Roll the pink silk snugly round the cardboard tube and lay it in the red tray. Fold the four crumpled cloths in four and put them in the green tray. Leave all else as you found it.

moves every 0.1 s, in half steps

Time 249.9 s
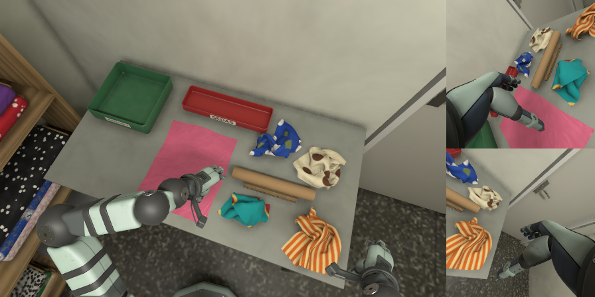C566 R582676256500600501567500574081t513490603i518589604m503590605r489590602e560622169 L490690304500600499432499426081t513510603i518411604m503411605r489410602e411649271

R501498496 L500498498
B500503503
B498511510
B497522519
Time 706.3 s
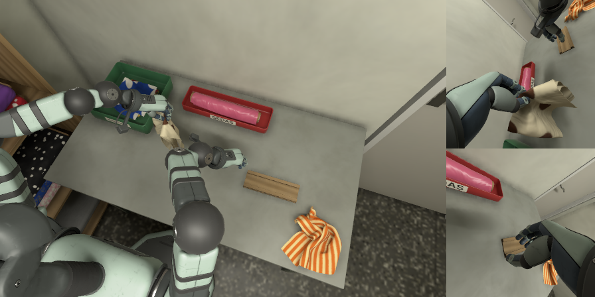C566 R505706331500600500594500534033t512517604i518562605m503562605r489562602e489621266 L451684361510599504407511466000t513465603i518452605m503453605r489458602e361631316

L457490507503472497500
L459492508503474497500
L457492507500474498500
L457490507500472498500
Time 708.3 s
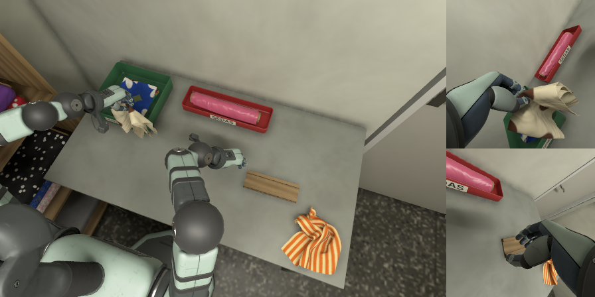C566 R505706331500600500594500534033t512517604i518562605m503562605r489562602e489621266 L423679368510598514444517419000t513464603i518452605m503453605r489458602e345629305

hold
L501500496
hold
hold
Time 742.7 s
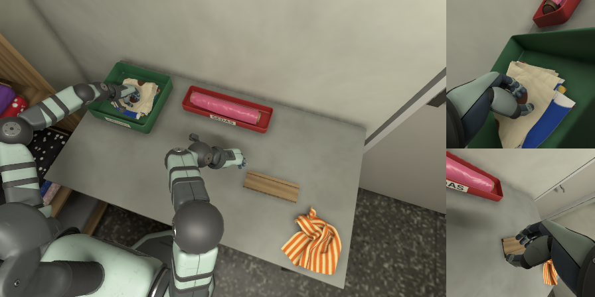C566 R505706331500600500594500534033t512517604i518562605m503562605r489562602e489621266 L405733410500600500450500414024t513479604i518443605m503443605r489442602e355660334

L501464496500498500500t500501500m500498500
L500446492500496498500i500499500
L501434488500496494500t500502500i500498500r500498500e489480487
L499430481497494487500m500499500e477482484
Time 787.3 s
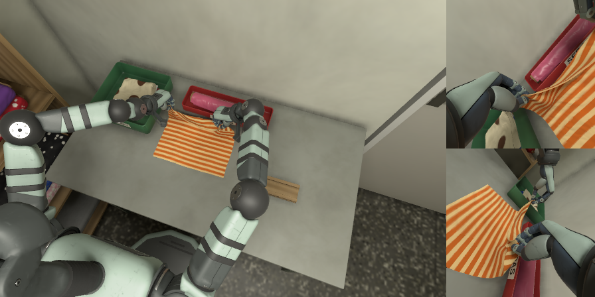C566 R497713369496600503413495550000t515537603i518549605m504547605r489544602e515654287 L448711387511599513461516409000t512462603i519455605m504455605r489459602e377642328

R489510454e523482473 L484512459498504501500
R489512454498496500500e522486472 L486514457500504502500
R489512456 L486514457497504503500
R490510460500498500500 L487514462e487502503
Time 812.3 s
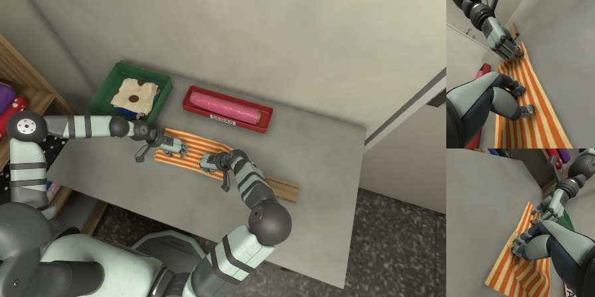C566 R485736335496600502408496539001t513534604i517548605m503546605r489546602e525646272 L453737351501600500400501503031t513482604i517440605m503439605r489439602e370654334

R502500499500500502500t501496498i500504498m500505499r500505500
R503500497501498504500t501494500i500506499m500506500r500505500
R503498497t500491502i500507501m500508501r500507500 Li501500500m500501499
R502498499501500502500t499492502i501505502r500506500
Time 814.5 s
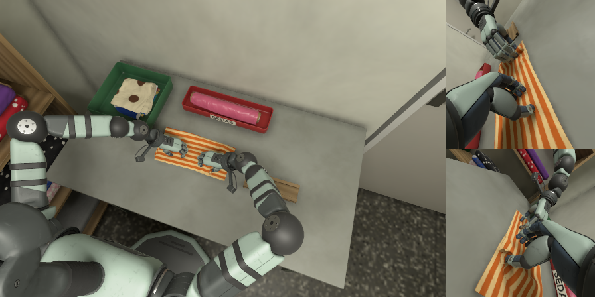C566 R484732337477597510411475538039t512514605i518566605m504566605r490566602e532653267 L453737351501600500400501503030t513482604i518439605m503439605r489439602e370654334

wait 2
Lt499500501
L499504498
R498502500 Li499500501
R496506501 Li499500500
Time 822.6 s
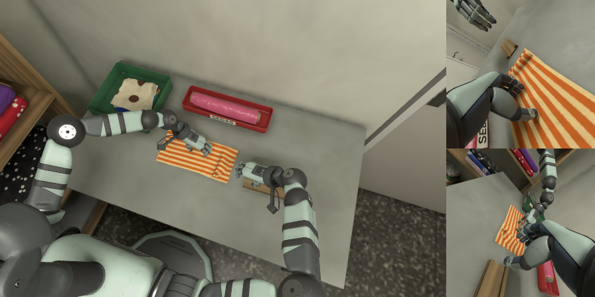C566 R518710318485598509417482552044t513510604i518567605m504567605r490568602e536641236 L474736353501600500405501532048t513491605i518430605m503430605r489430602e393658334

L499508498
L498506500
L498504500
hold
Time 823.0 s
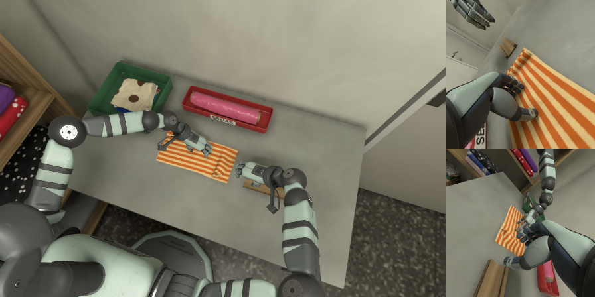C566 R518710318485598509417482552044t513510604i518567605m504567605r490568602e536641236 L475737353501600500405501532048t513491605i518430605m503430605r489430602e393659334

L498498500
hold
Lt499500499
hold
hold
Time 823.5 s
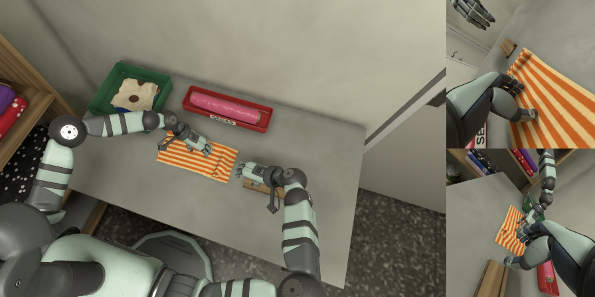C566 R518710318485598509417482552044t513510604i518567605m504567605r490568602e536641236 L475737353501600500405501532048t512491604i518430605m503430605r489430602e393659334

hold
L497500497t500500501
L497504497
L496506499
L496508499
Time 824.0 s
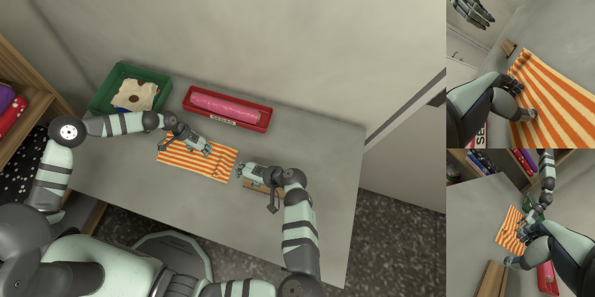C566 R518710318485598509417482552044t513510604i518567605m504567605r490568602e536641236 L475737353501600500405501532048t512491605i518430605m503430605r489430602e393659335

hold
Lt501500500
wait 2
Lt500498500i500502500m500502500r500502500
Lt500495500i500503500r500506500
Lt501489499i500506500m500503500
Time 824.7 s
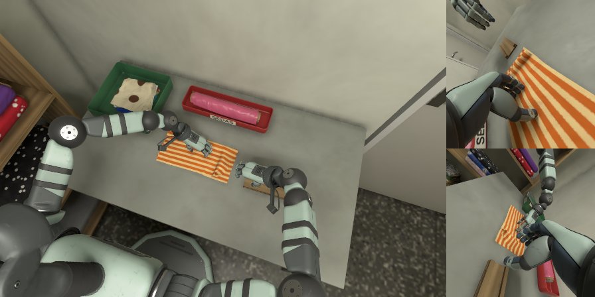C566 R518710318485598509417482552044t513510604i518567605m504567605r490568602e536641237 L475737353501600501405501532046t512490605i518432605m503432605r489433603e393659334

L496508499499500498500t501484498i500508499m500504499r500505500
Lt501485498i500508499m500505499r500503500
L497508497498500500500t501488498i500508499m500506499r500505500
Lt501491498i500507499m500505500r500505500
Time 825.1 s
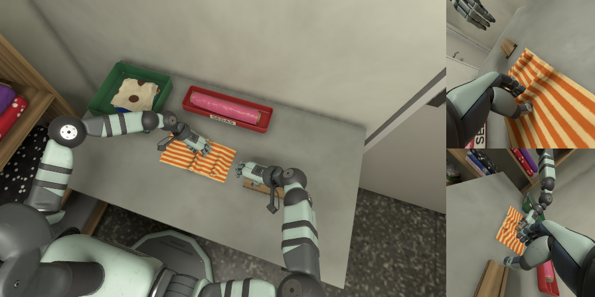C566 R518710318485598509417483552044t513510604i518567605m504567605r490568602e536641237 L474737353502600500405502532025t513476603i518440604m503437604r489438603e393660335

Lt501494499m500504500r500505500
L496506499t500495499i500506499m500504500r500505500
Lt500498500i500504500
Lt500496500i499505500m500503500r500503500
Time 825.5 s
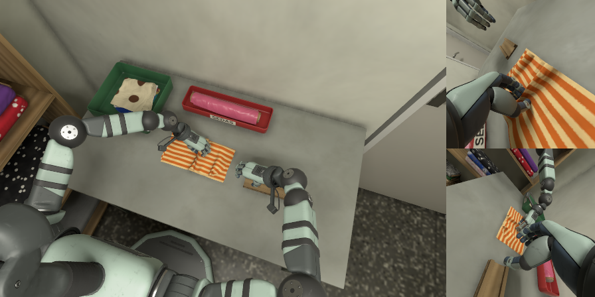C566 R518710318485598509417482552044t513510604i518567605m504567605r490568602e536641236 L475738353502600500405502532014t513470602i518445604m503442604r489444603e393660335

L494508499m500503500r500503500
Lt500496499i500505499m500503500
L494508500498500501500t500496499i500505499m500503500r500503500
Lt500499500i500504500r500503500
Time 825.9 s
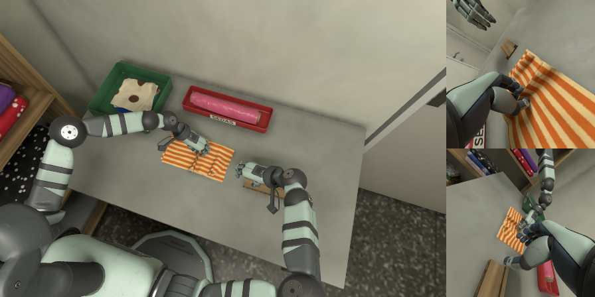C566 R518710318485598509417482552044t513510604i518567605m504567605r490568602e536641237 L475738353502600499405503532007t513467601i517448604m503446604r489447603e393660335

Lt500501501i500501501
Lt500503502r500502500
Lt500504502m500500501r500502500
Lt499504501i500499500
Lt499505501i500499501m500501501r500502499
hold
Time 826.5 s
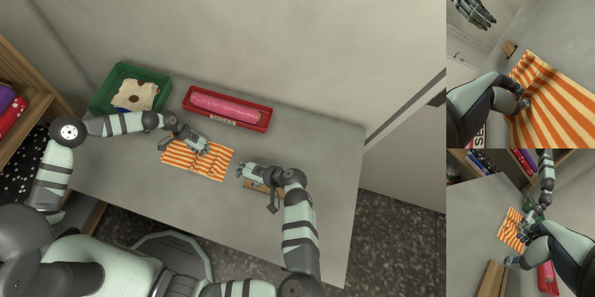C566 R518710318485598509417482552044t513510604i518567605m504567605r490568602e536641237 L475737353503600499405503532008t513469603i517449604m503447605r489451602e393660335

Lt500505502
Lr500501500
Li500498500r500500501
L496508499500498500500t500504501i500499500r500497500
L496506499t500503501r500498500
Lt500497500i500503500m500501500r500501500
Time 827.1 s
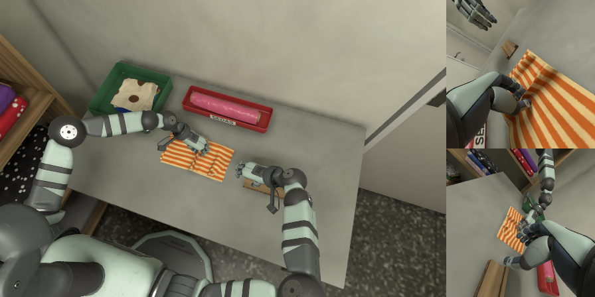C566 R518710318485598509417482552044t513510604i518567605m504567605r490568602e536641237 L475737353503600499405503532009t513470603i517449605m503448605r489450602e393660335

L494504499t501491497i500506498m500503499
L494504499500500500500t501487495i500508497m500504498
Lt501488496i500507498m500504499r500502500
hold
hold
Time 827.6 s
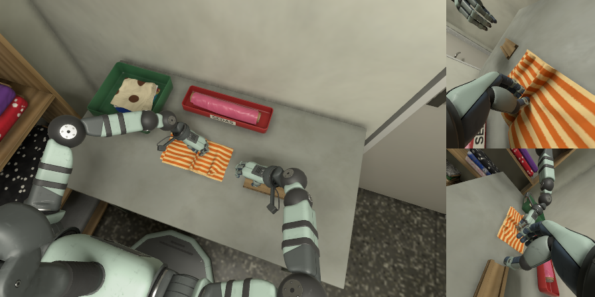C566 R518710318485598509417482552044t513510604i518567605m504567605r490568602e536641236 L475738353503600499405503532001t513465602i518452604m503450604r489452602e392660335

L496504499t501490496i499507498m500504499r500502500
hold
L496504499500500500500t501489496
Li500508497r500502500
Lm501504498
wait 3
L496500499
L496496499
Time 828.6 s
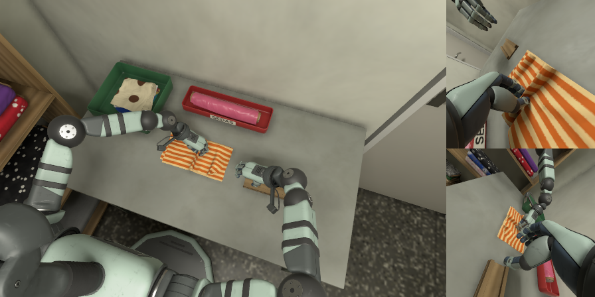C566 R518710318485598509417482552044t513510604i518567605m504567605r490568602e536641237 L474737353503600499405504532001t513465603i518452605m504451604r489455603e392660335

L498488500
L498480500502500500500
L496476499t501489495
L497478497
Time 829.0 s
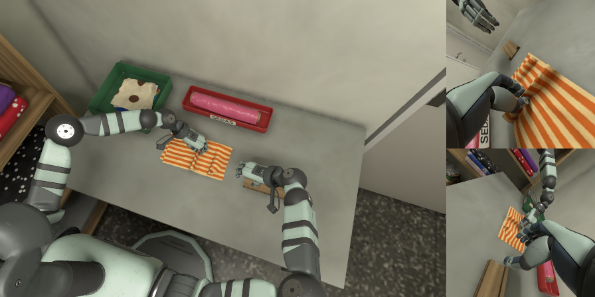C566 R518710318485598509417482552044t513510604i518567605m504567605r490568602e536641236 L474735353503600499405503532000t514464603i518452605m504451604r489455603e392658334

L498478500500500502500
L498478500
L498478500
L497478497
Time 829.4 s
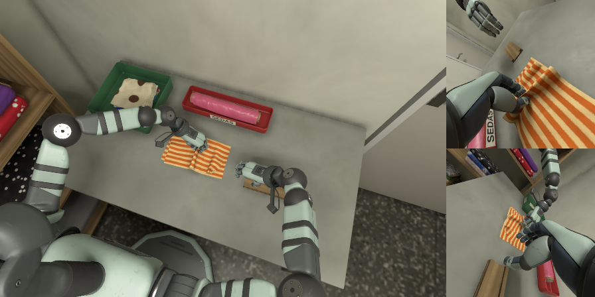C566 R518710318485598509417482552044t513510604i518567605m504567605r490568602e536641236 L474729353502600499405502532000t514464603i518452605m504451604r489455603e391655333

L497478497
L496478499
L498478500
L498478500
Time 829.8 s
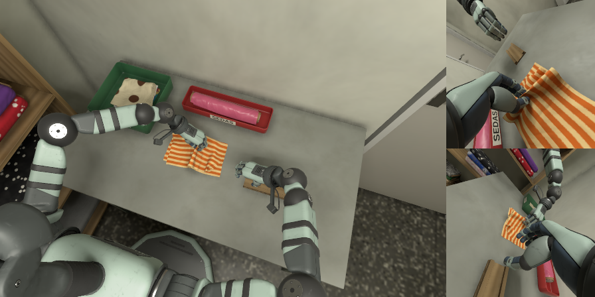C566 R518710318485598509417482552044t513510604i518567605m504567605r490568602e536641236 L474725353502600499405502532000t514464603i518452605m504451604r489455603e391653332

L498480500
L498482500
L496486499502500500500
L496490499
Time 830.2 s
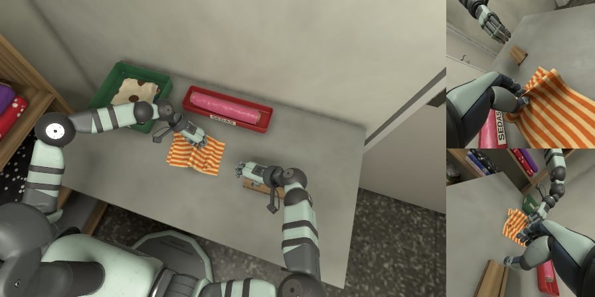C566 R518710318485598509417482552044t513510604i518567605m504567605r490568602e536641236 L474721353502600499405502532000t514464603i518452605m504451604r489456603e390651331

hold
L499498498
hold
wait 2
L496492499
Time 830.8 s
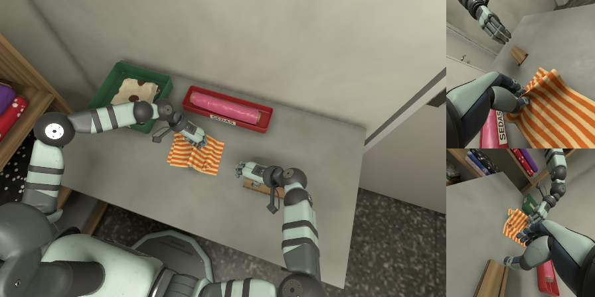C566 R518710318485598509417482552044t513510604i518567605m504567605r490568602e536641236 L474721353502600500405502532000t514464603i518452605m504451604r489456603e390650331

L496484499
L496474499
L498468500
L498466500
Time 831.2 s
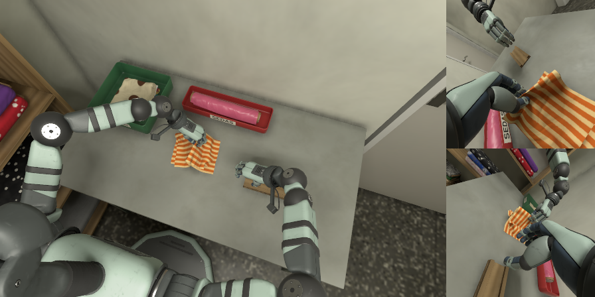C566 R518710318485598509417482552044t513510604i518567605m504567605r490568602e536641236 L474716353502600500405502532000t514464603i518452605m504451604r489456603e390648330

L497468497
L497468497
L496468499498498500500
L496466499
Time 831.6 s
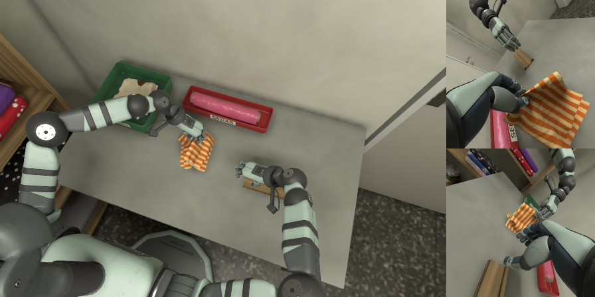C566 R518710318485598509417482552044t513510604i518567605m504567605r490568602e536641236 L474709353502600499405502531000t514464603i518452605m504451604r489456603e389645329

L496466499500498500500
L494468499500496500500
L494468499500496500500
L494466499500496500500
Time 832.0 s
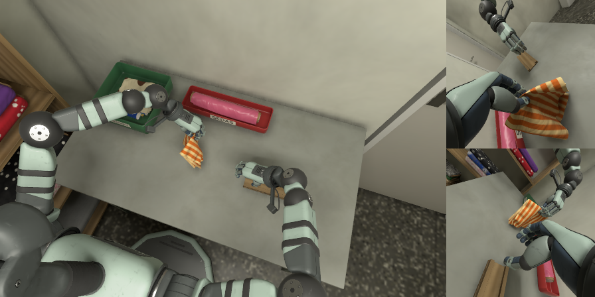C566 R518710318485598509417482552044t513510604i518567605m504567605r490568602e536641236 L473702353502600499404502529000t514464603i518452605m504451604r489456603e388642327

L494468499500496500500
L494470500500496500500
L494472500
L496480499500498500500
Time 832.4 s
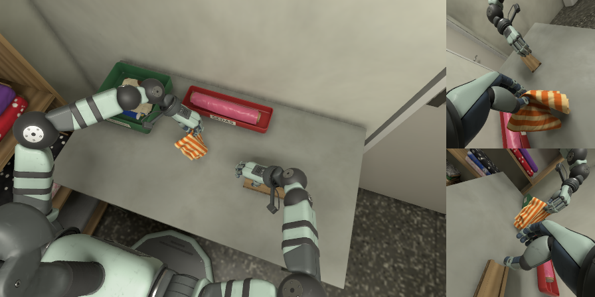C566 R518710318485598509417482552044t513510604i518567605m504567605r490568602e536641236 L473695354501600499404502526000t514464603i518452605m504451604r489456603e387639325

L496486499
hold
hold
hold
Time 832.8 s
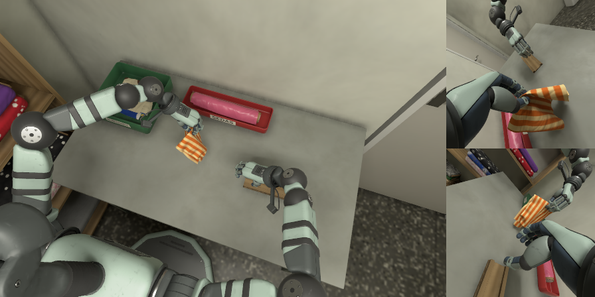C566 R518710318485598509417482552044t513510604i518567605m504567605r490568602e536641236 L472694354501600499403502526000t514464603i518452605m504451604r489456603e387639324

hold
hold
hold
hold
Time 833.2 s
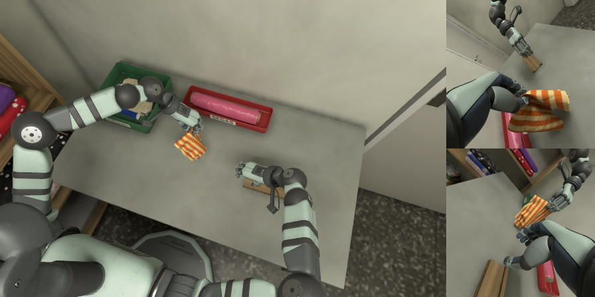C566 R518710318485598509417482552044t513510604i518567605m504567605r490568602e536641236 L472694354501600499403502526000t514464603i518452605m504451604r489456603e387639324

hold
hold
hold
hold
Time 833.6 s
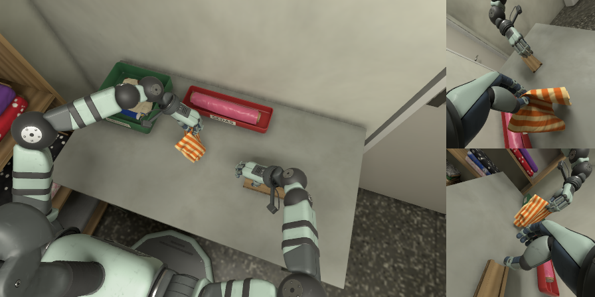C566 R518710318485598509417482552044t513510604i518567605m504567605r490568602e536641236 L472694354501600499403502526000t514464603i518452605m504451604r489456603e387639324

hold
hold
hold
hold
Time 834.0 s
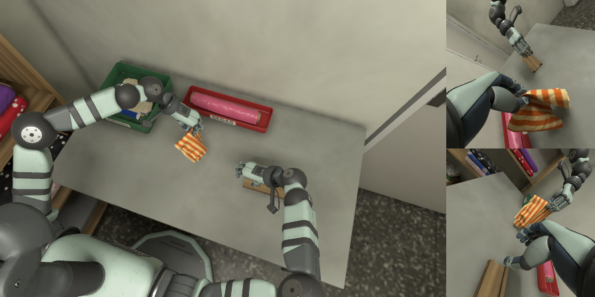C566 R518710318485598509417482552044t513510604i518567605m504567605r490568602e536641236 L472694354501600499403502526000t514464603i518452605m504451604r489456603e387639324

hold
hold
hold
hold
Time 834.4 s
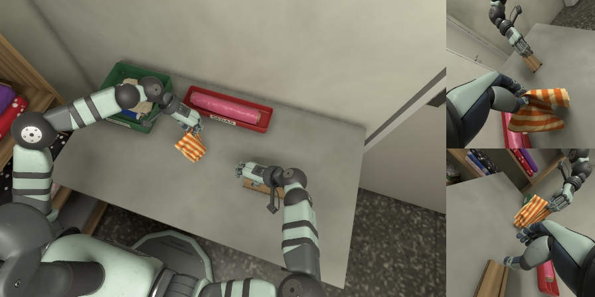C566 R518710318485598509417482552044t513510604i518567605m504567605r490568602e536641236 L472694354501600499403502526000t514464603i518452605m504451604r489456603e387639324

hold
hold
hold
hold
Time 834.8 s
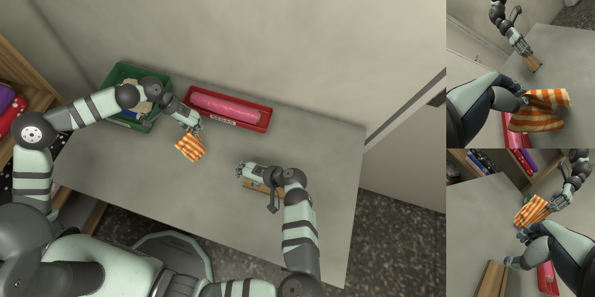C566 R518710318485598509417482552044t513510604i518567605m504567605r490568602e536641236 L472694354501600499403502526000t514464603i518452605m504451604r489456603e387639324

hold
hold
hold
hold
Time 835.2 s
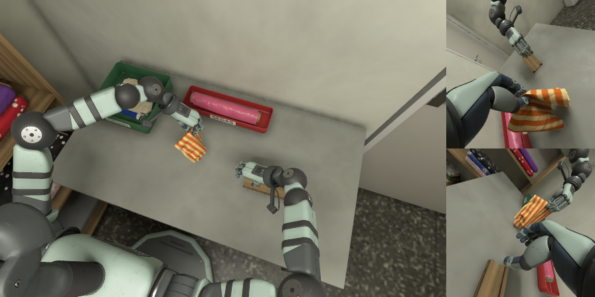C566 R518710318485598509417482552044t513510604i518567605m504567605r490568602e536641236 L472694354501600499403502526000t514464603i518452605m504451604r489456603e387639324

hold
hold
hold
L492494500500494498500
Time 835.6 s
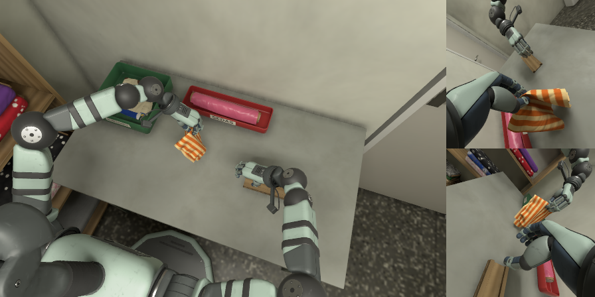C566 R518710318485598509417482552044t513510604i518567605m504567605r490568602e536641236 L472694354501600499403502526000t514464603i518452605m504451604r489456603e387639324

L485492502500488498500
L476488504500484498500
L472486505501480496500e467496502
L472484505501478496500
